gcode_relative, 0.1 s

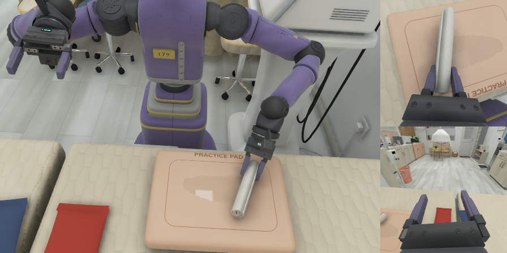R 442 -212 1002, 99 9 -7, 10 -98 14, 68. L 434 227 688, 62 -24 -75, -37 -93 0, 28. Camera 839 57 1337, -65 1 -76, -4 100 4

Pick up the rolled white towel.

T1 G91 G1 X-0.1 Y-0.5 Z0.0
T2 G91 G1 X0.6 Y1.1 Z1.0 A0.0 B0.0 C0.0 S17.9
